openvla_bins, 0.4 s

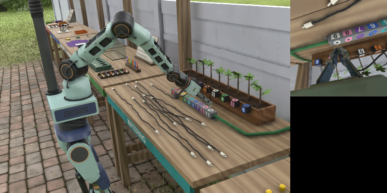R 334 29 1623, 71 51 49, -38 -31 87, 10. Base. Camera 1595, -9 -93 -36

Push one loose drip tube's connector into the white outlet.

130 139 132 132 130 128 0 128 128 128
